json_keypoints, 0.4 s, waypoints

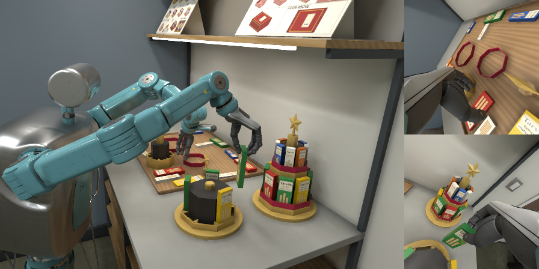R 695 -134 248, -1 6 -100, 100 -5 -1, 11, tips 15 34 124, 22 60 125, 4 61 125. L 509 200 90, -15 -12 -98, 28 -96 8, 61, tips 15 -9 124, 21 -85 126, 4 -85 126. Base. Camera 527 -943 568, 5 95 -32, 100 -4 3
{"right": {"points": [696.1, -141.3, 368.0, 679.5, -133.1, 248.5, 710.5, -134.8, 248.1], "thumb": [14.7, 34.2, 124.1], "index": [21.7, 59.6, 125.2], "middle": [4.1, 61.0, 125.1]}, "left": {"points": [526.8, 214.9, 207.9, 520.7, 161.4, 93.2, 497.6, 238.9, 87.0], "thumb": [14.9, -8.7, 124.2], "index": [21.0, -84.7, 125.5], "middle": [3.9, -84.8, 125.6]}, "base": [0.0, 0.0, 0.000]}

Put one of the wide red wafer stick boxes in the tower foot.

{"right": {"points": [686.2, -135.9, 350.3, 677.1, -133.8, 230.2, 696.8, -137.4, 230.3], "thumb": [16.3, 44.9, 120.8], "index": [20.7, 53.3, 123.5], "middle": [4.4, 58.0, 124.3]}, "left": {"points": [526.7, 219.1, 171.9, 521.1, 172.7, 54.1, 490.0, 247.9, 54.1], "thumb": [14.6, -8.2, 124.2], "index": [21.0, -84.3, 125.5], "middle": [3.9, -85.0, 125.6]}, "base": [-0.1, 0.0, 0.000]}
